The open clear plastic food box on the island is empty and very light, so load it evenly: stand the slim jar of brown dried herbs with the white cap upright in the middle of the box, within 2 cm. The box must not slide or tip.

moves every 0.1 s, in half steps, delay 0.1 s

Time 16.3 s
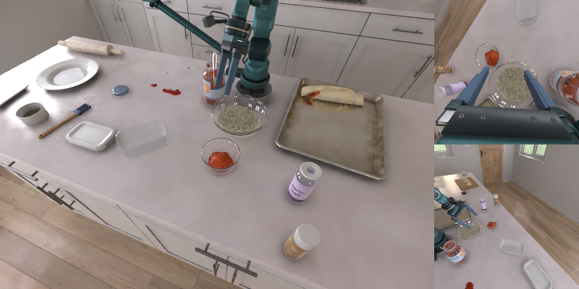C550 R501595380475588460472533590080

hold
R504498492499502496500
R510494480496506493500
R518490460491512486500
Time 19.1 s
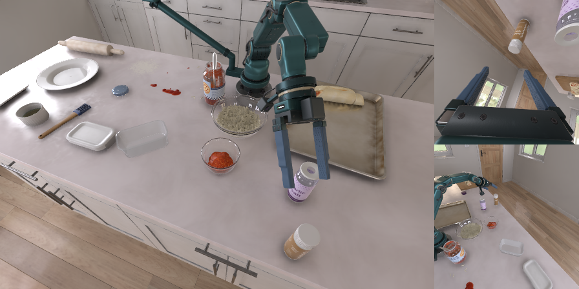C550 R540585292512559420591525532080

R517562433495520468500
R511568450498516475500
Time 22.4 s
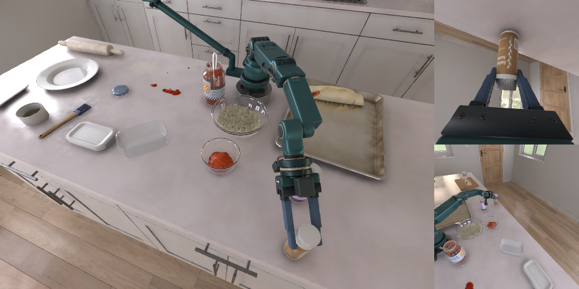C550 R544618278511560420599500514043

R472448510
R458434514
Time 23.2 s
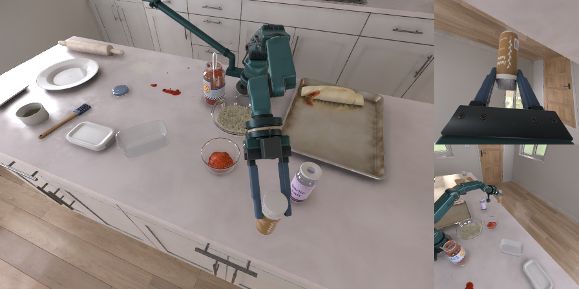C550 R522597286509559420599500511043

R385480560
R384486563500506500500
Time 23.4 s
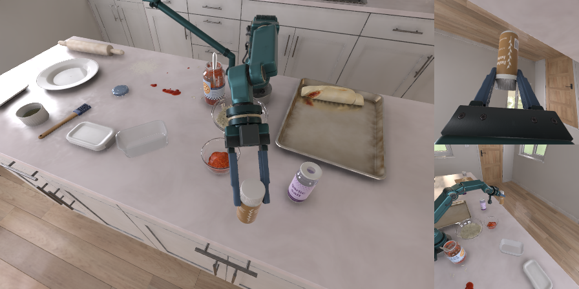C550 R510594293507559420600500509043

R384490569500506500500
R387492572500506500500
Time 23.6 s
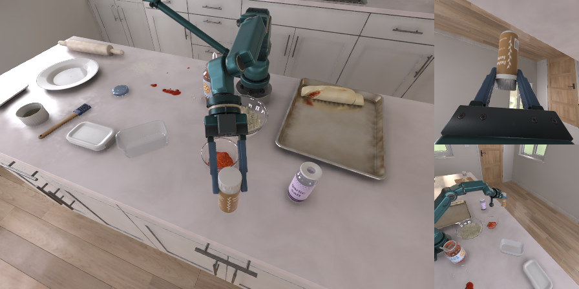C550 R502593297506559420600500508043

R390494575500506500500
R393494578500506500500
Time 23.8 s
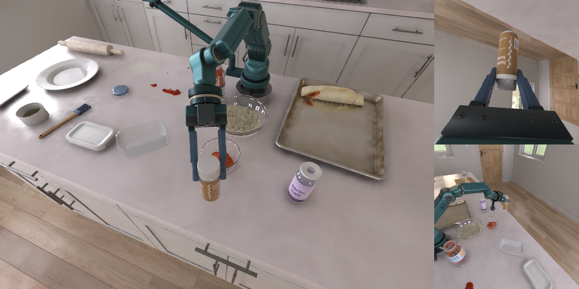C550 R492592303505559419600500506043

R395496582503508501500
R398498585503508501500
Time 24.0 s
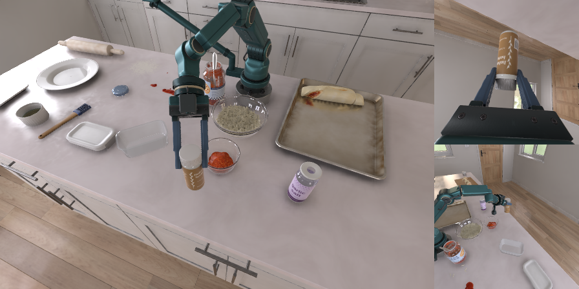C550 R483592310503559419600500504043

R399500587502508499500
R402502590500506500500
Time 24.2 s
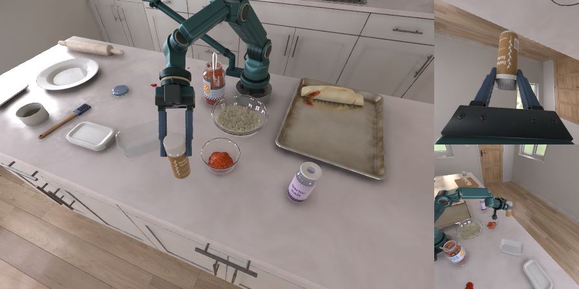C550 R471592320501559420600500501043

R405506593500506500500
R407508595500508500500
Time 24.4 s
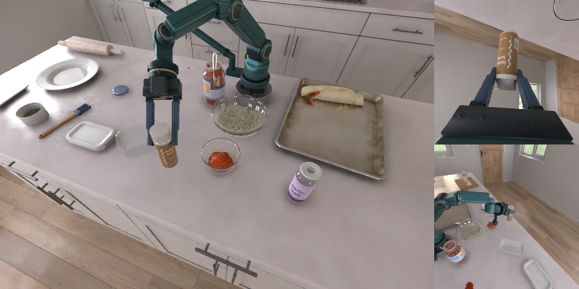C550 R463592328500559419600500500043

R410512596500508500500
R413516597500508500500
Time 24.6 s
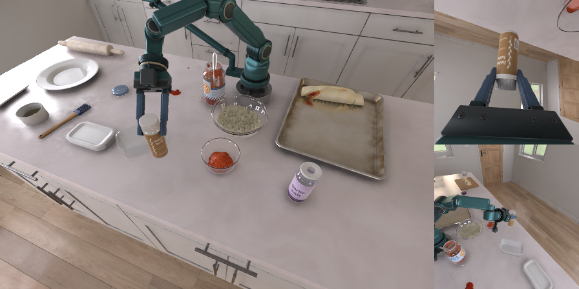C550 R455593336498559419600500497043

R418520595501508502500
R427522590503508501500
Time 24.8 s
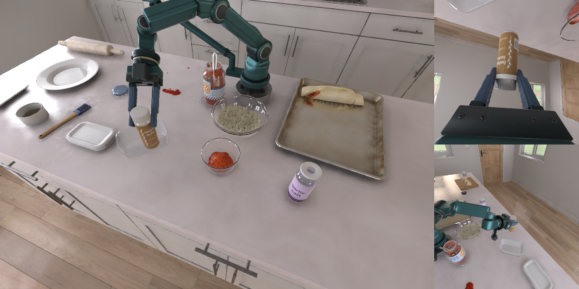C550 R449594343497559419600500496043

R438522578502508499500
R450520565500506500500
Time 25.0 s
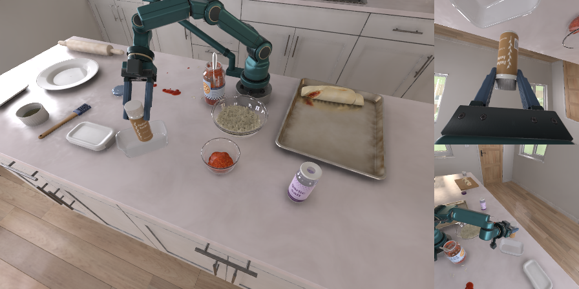C550 R443596350494559420600500493043

R464518550500506500500
R476514536
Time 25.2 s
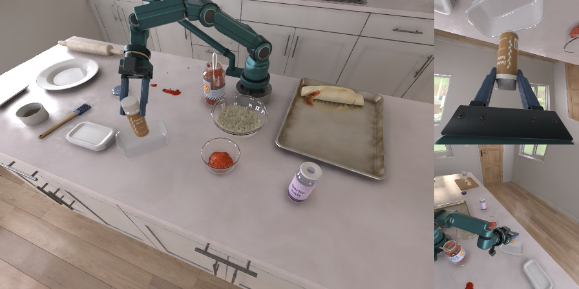C550 R438598357493559420600500491043

R486508520
hold
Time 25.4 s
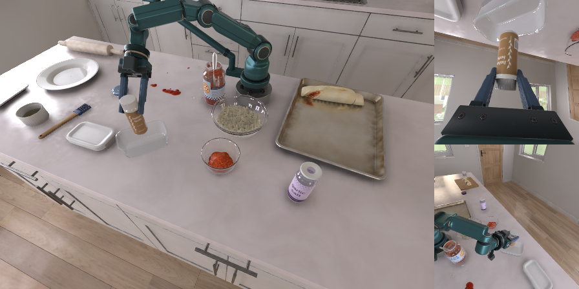C550 R437599359492559420600500490043

hold
hold
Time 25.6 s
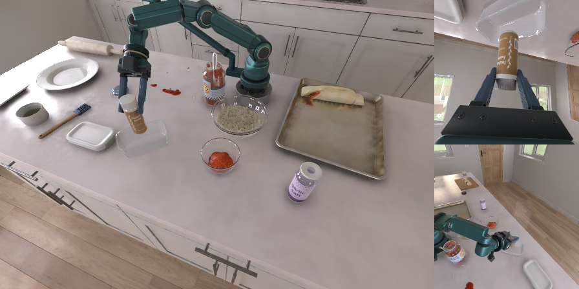C550 R436599360492559420600500490043

R497514503
R495528504
R495548504
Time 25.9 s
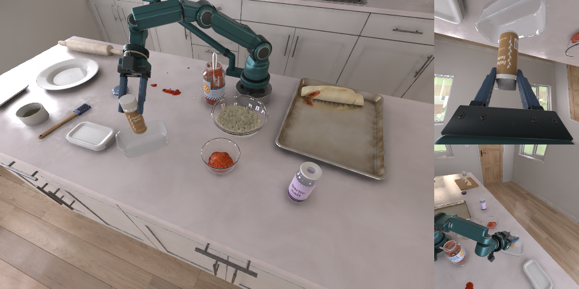C550 R436599360492559420600500490043

R497562503
R498568501
